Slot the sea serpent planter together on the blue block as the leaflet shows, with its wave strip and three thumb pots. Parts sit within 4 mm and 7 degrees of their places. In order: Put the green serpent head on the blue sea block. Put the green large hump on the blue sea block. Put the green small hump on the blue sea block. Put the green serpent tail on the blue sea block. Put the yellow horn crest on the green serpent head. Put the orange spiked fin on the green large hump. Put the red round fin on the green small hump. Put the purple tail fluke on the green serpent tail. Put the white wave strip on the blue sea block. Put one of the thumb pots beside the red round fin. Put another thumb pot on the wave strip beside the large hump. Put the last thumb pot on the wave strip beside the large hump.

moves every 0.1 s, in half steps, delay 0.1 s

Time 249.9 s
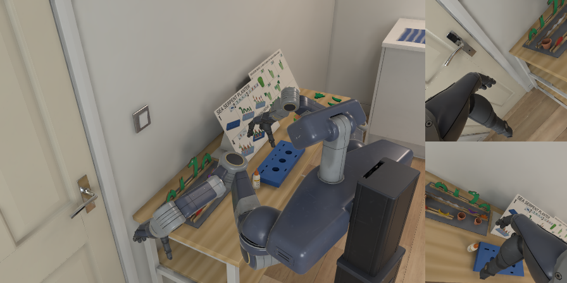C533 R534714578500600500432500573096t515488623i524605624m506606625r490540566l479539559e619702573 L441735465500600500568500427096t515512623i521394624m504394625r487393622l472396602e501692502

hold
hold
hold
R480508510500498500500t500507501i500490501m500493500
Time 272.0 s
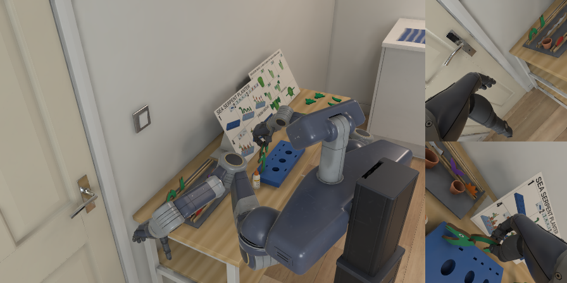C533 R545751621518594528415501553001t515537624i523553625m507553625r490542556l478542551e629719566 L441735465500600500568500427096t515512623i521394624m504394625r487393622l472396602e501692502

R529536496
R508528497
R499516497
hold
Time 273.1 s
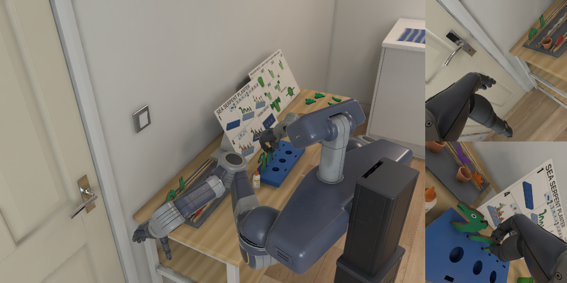C533 R549757621519594528415501553001t515537624i523553625m507553625r490542556l478542551e632722563 L441735465500600500568500427096t515512623i521394624m504394625r487393622l472396602e501692502

hold
R499504497
R497510496502500501500
R497510496
R499508497
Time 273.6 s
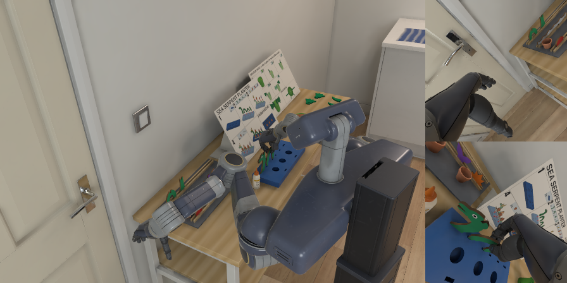C533 R549759621518594529415500553001t515537624i523553625m507553625r490542556l478542551e632723563 L441735465500600500568500427096t515512623i521394624m504394625r487393622l472396602e501692502

R501506498
R501504498
hold
Rt502514495i499495498r500501500
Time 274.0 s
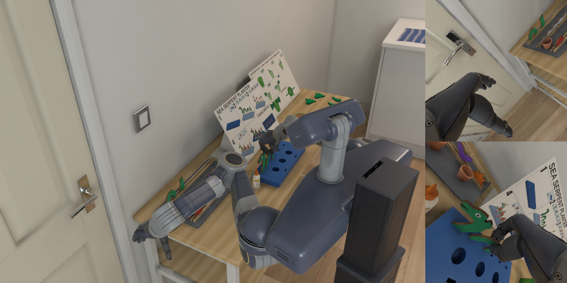C533 R549760621518594529415500553001t515537624i523553625m507553625r490542556l478542551e632724562 L441735465500600500568500427096t515512623i521394624m504394625r487393622l472396602e501692502

hold
hold
R501504498
R501510498
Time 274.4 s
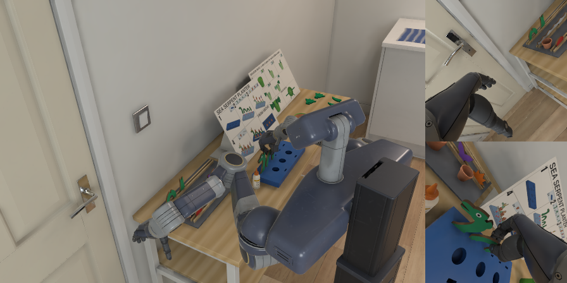C533 R549760621518594529415500553001t515537624i523554625m507554625r490543556l478542551e632724562 L441735465500600500568500427096t515512623i521394624m504394625r487393622l472396602e501692502

R501512498497500501500
R501512498
hold
hold
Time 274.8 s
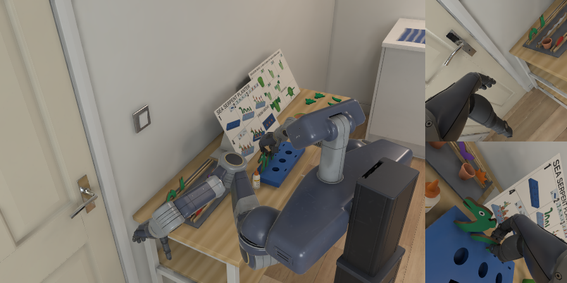C533 R549763621518594528415501553001t515537624i523554625m507554625r490543556l478542551e632726562 L441735465500600500568500427096t515512623i521394624m504394625r487393622l472396602e501692502

hold
Rt501510497i499495499m499495498
Rt500503499i500498499m500498499
Rt500499500i500501500m500501500
Rt500498500i500502500m500502500
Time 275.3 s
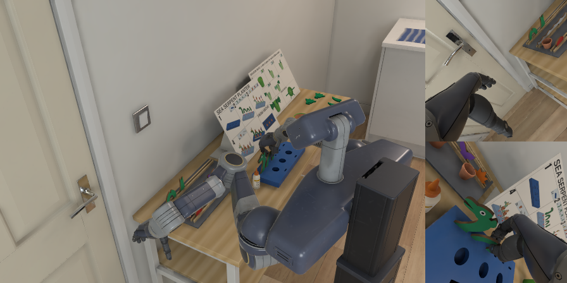C533 R549763621518594528415501553003t515536624i524554625m507554625r490543556l478542551e632726562 L441735465500600500568500427096t515512623i521394624m504394625r487393622l472396602e501692502

R499498497t500497500i500504500m500504500
Rt500496500i500505500m500504500
Rt500494500i500508500m500508500r500499502l500498504
Rt500496500r500498506l500499503
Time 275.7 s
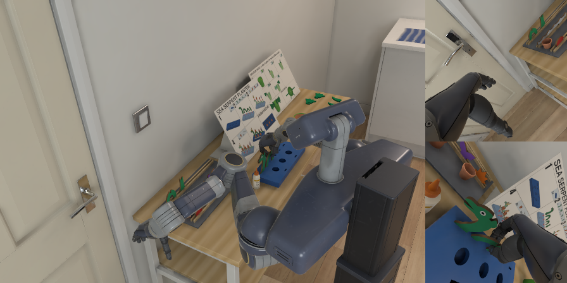C533 R549763621518594528415501553011t515533624i524559625m507558625r490543556l478542551e632726562 L441735465500600500568500427096t515512623i521394624m504394625r487393622l472396602e501692502

Rr500499504l501498506
Rl500500503
Rr500498503l500500503
Rm499501500r500498504l500500502
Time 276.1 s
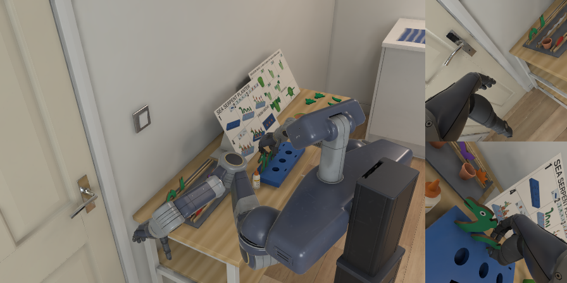C533 R549763621518594528415501553019t515530624i524564625m507564625r490541561l478540556e632726562 L441735465500600500568500427096t515512623i521394624m504394625r487393622l472396602e501692502

hold
Rr500500502
Rl501500501
Rr500501501
hold
R501494498l500499501
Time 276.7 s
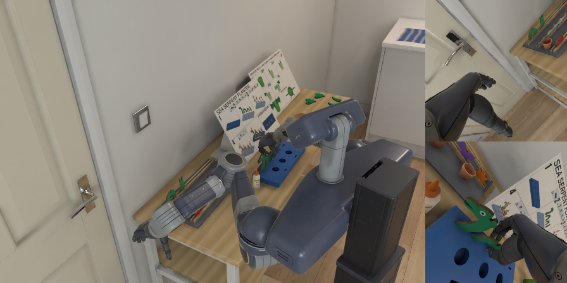C533 R549763621518594528415501553020t515529624i524564625m506565625r490540565l479540559e632726562 L441735465500600500568500427096t515512623i521394624m504394625r487393622l472396602e501692502

R502476496
R500456496t500499500i500501500m500501500e502474510
R499438497e497466514
R495430497i500501500e494458517
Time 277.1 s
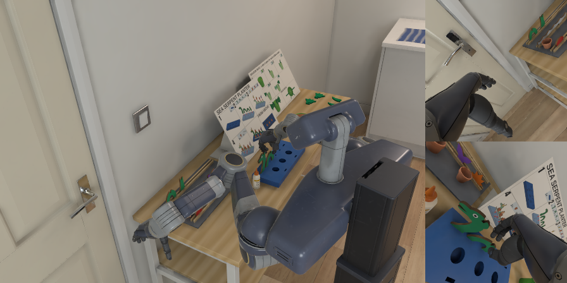C533 R549755621518594528415501553021t515529624i524565625m506565625r490540566l479539560e632721563 L441735465500600500568500427096t515512623i521394624m504394625r487393622l472396602e501692502

R471434495496500503500
R446444492494500504500
R419468488493500505500
R405488485493500505500
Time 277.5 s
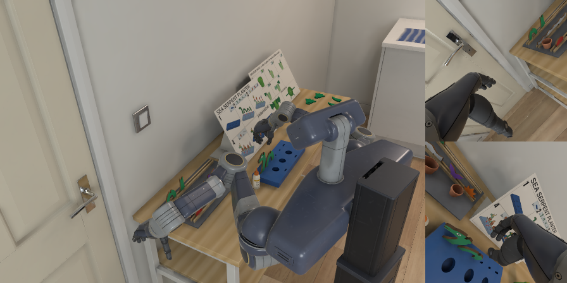C533 R538744619515596524415500553022t515528624i524565625m506566625r490540566l479539560e623714570 L441735465500600500568500427096t515512623i521394624m504394625r487393622l472396602e501692502

R399498484490500506500e419488530
R400498482490500506500
R401498479492500507500
R403498475492500507500
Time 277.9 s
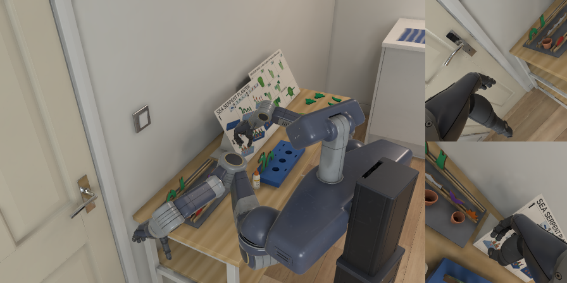C533 R515744616511598517415501553022t515528624i524565625m506566625r490540566l479539560e605712575 L440735465500600500568500427096t515512623i521394624m504394625r487393622l472396602e501692502

R407498464493500505500e420490508
R410498452496500505500e425488504
R413498445496500505500e425492499
R415496441496500505500e429494495
